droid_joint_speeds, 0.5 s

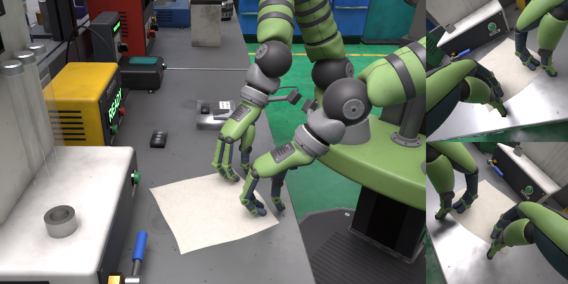R joints -3 16 14 122 -74 33 82, 574 -159 16, -3 8 -100, 98 -18 -5, 24, tips 15 21 147, 23 60 144, 6 60 144. L joints -16 35 13 100 -36 25 18, 620 -43 16, -8 -3 -100, -82 57 5, 24, tips 15 -21 147, 23 -60 144, 6 -60 144. Torso joints 320. Camera 1117 272 503, -62 -59 -51, -70 72 2

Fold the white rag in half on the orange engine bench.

[0.01, 0.02, 0.00, -0.03, 0.02, 0.00, -0.04, 0.93, 0.000, 0.008, 0.000, 0.000, -0.014, 0.000, 0.000, -0.013, 0.000, 0.00, 0.03, 0.00, -0.04, 0.00, 0.02, -0.01, 0.95, 0.001, -0.014, 0.001, 0.000, 0.014, 0.000, 0.000, 0.013, 0.000, 0.000]
